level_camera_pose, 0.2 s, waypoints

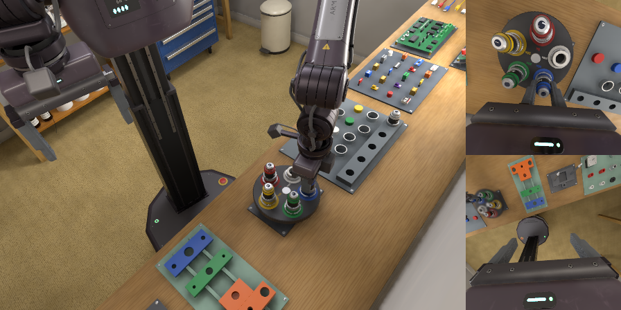R -250 323 336, 0 100 0, -83 0 -55, 110. L 117 642 443, 0 100 0, 53 0 85, 27. Base. Camera 1581, -8 76 64, 99 10 0
R438581334500600500417500445110 L529661361500600500553500585027 B500500500

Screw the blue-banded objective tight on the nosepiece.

R437581334500600500417500445110 L529661361500600500585500552000
